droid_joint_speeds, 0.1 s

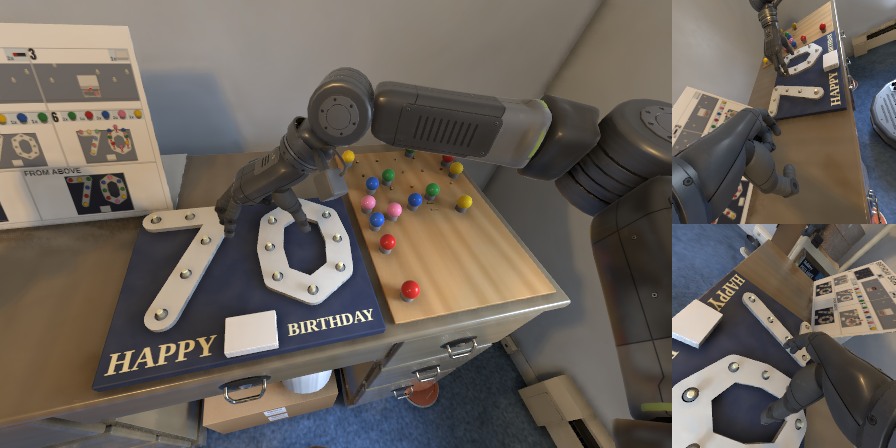R joints 118 33 -94 100 108 -54 -17, 522 -13 68, 3 -1 -100, 17 98 -1, 96, tips 15 -12 123, 23 105 124, 6 105 125, -10 40 66, -22 39 59. L joints 99 82 -55 108 118 -85 -31, 440 344 153, 0 0 -100, -47 88 0, 32, tips 16 -15 108, 16 -79 109, 6 -44 74, -10 -40 66, -21 -39 59. Torso joints 110. Base. Head -15 33. Camera 224 -22 410, 62 -22 -75, -25 -97 8

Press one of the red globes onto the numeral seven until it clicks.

[0.00, 0.00, 0.00, 0.00, 0.00, 0.00, 0.00, 0.00, 0.000, 0.000, 0.000, 0.000, 0.000, 0.000, 0.000, 0.000, 0.000, 0.000, 0.000, 0.000, 0.000, 0.000, 0.000, 0.00, 0.00, 0.00, 0.00, 0.00, 0.00, 0.00, 0.67, 0.000, 0.000, 0.000, 0.000, 0.000, 0.000, 0.000, 0.000, 0.000, 0.000, 0.000, 0.000, 0.000, 0.000, 0.000, 0.000, 0.000, 0.000, 0.00, 0.00, 0.00]
